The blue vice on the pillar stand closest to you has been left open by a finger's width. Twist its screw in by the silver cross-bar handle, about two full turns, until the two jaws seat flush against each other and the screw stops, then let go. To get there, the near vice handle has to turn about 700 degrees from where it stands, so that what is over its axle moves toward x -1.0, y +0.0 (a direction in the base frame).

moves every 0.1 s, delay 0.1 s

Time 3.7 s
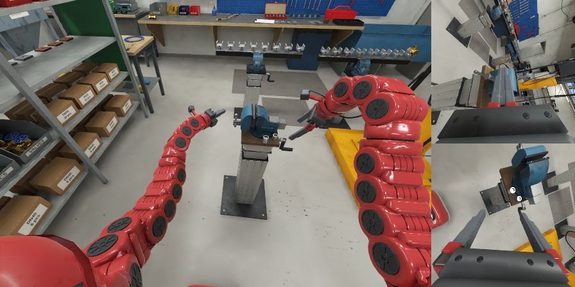C546 R578607376481589541553474581080e590569304 L514625432561521577534406499000e464618331

R500523498e500524501 Le500512505
R500524498e500526501 Le500512505
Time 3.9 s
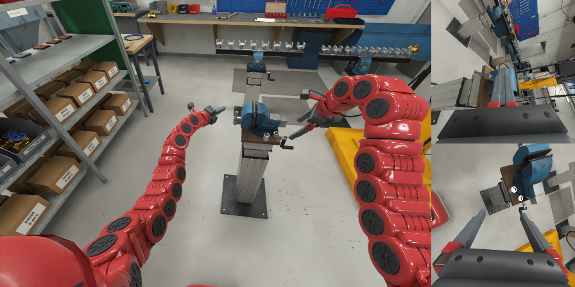C546 R578607376481589541553474581080e590568304 L513621432561521577534406499000e464616331

R500525499e500527502 Le500512506
R499527499e500528502 Le500512506
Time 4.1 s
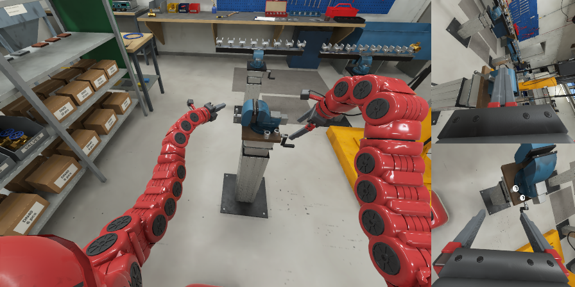C546 R578607376481589541553474581080e590568304 L513617433560521577534406499000e464614332

R499528499e500529502 L500497499e499512506
R499528499e500530501 Le499512507
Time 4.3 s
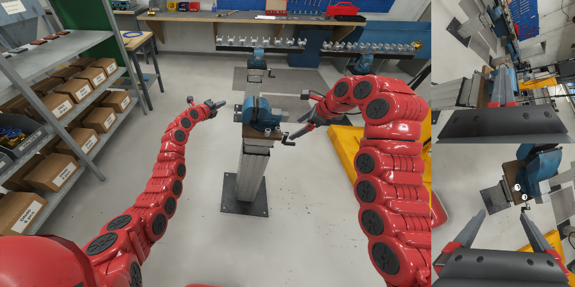C546 R579608376481589541553474581080e590569304 L514613432561521577534406499000e465612332

R500528499e500530501 Le499511507
R499529499e500530501 Le498511507
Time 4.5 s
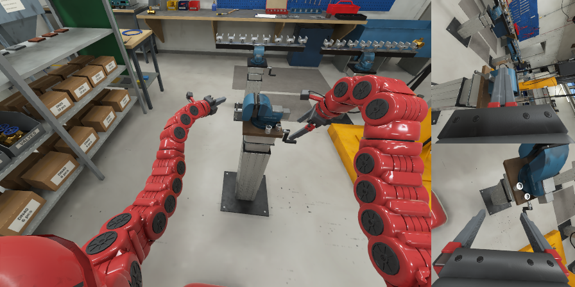C546 R578608376481589541553474581080e590569304 L513608433561521577534406499000e465609333

R499530499e500530501 Le498511507
R499530499e500531501 Le497511507
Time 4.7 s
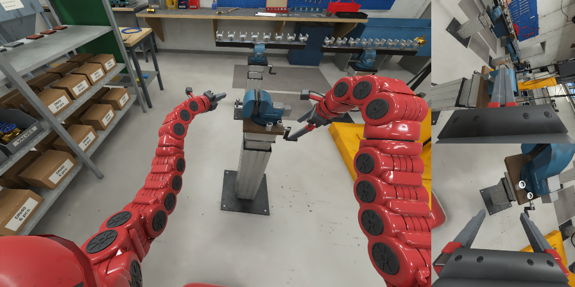C546 R578608376481589541553474581080e590569304 L513602433561521577534406499000e465607334

R500530499e500531501 Le497510507
R500530499e500531501 Le497509507
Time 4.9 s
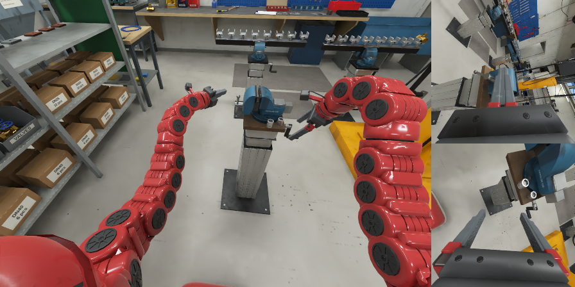C546 R578608376481589541553474581080e590569304 L514598433561521577534406499000e464604335

R500530499e500531501 Le497508507
R500529499e500530501 Le497508507
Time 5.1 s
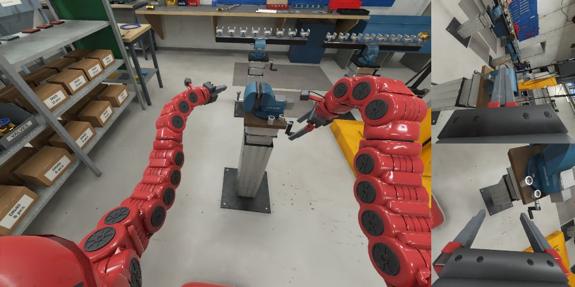C546 R578608376481589541553474581080e590569304 L514593433561521577534406499000e464600336

R499529499e500530501 Le496508506
R499529499e500530501 Le496507506
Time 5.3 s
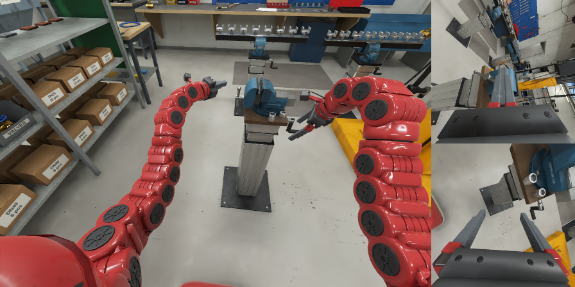C546 R579609376481589541553474581080e590569304 L514588433561521577534406499000e464597337

R499528499e500530501 Le496507506
R500527499e500530502 Le496506506
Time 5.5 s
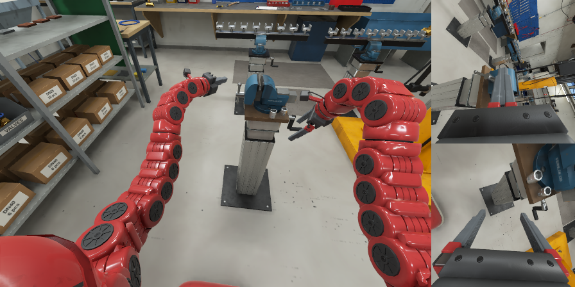C546 R578609376481589541553474581080e590569304 L514583433561521577534406499000e463594337

R500526499e500529502 Le496506506
R500526499e500528502 L500499499e495505505
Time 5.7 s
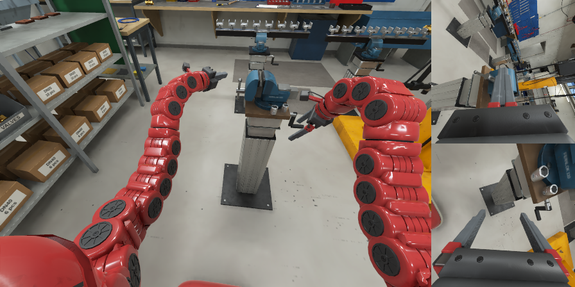C546 R578608376481589541553474581080e590569304 L514578433561521577534406499000e463590338

R499525499e501527502 Le495504505
R499523499e500525502 Le495504505
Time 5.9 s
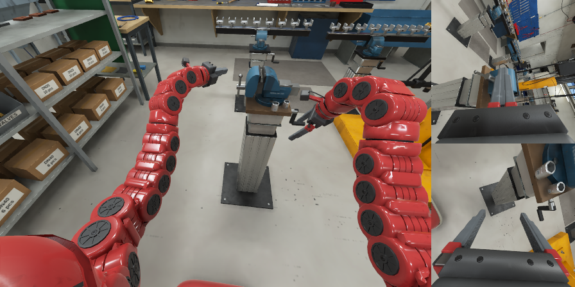C546 R579608376481589541553474581080e590569304 L514574433561521577534406499000e462586339

R499521499e500523501 Le496504504
R500520499e500522501 Le496503504
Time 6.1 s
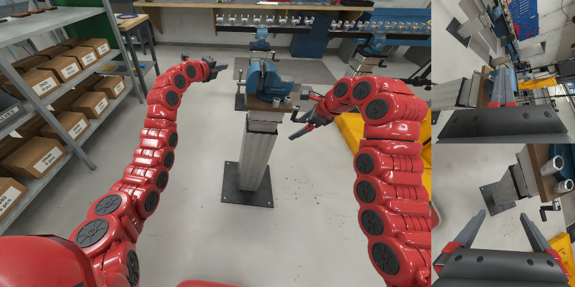C546 R579608376481589541553474581080e590569304 L514569433561521577534406499000e462582340

R500519499e500520501 Le496502503
R500517499e500519501 Le497502503
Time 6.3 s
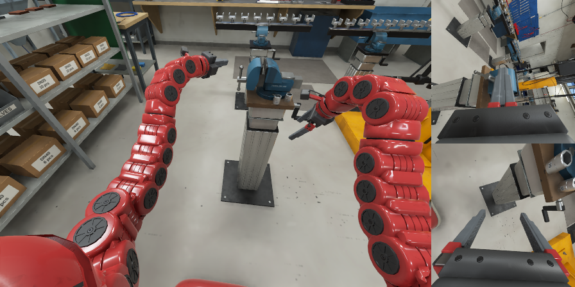C546 R578607376481589541553474581080e590569304 L514565433561521577534406499000e461579340

R499516499e500517501 L499500499e497502502
R499514499e500515501
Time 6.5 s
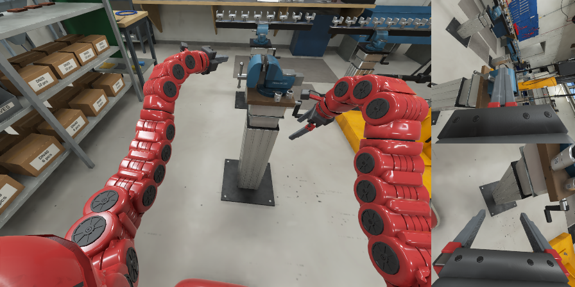C546 R579607376481589541553474581080e590569304 L514562433561521577534406499000e461576341

R499512499e500513501
R500510499e500511500
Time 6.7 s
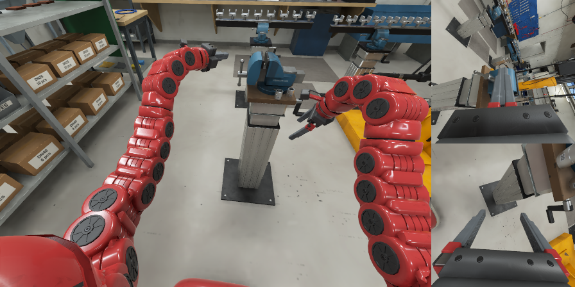C546 R578607376481589541553474581080e590568304 L514559433561521577534406499000e460573341

R500509499e500510501 L499500499
R500507500e500508502
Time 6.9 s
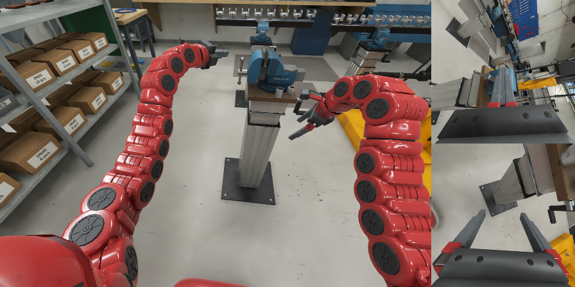C546 R578607376481589541553474581080e590569304 L514557433561521577534406499000e460572341

R500505500
hold
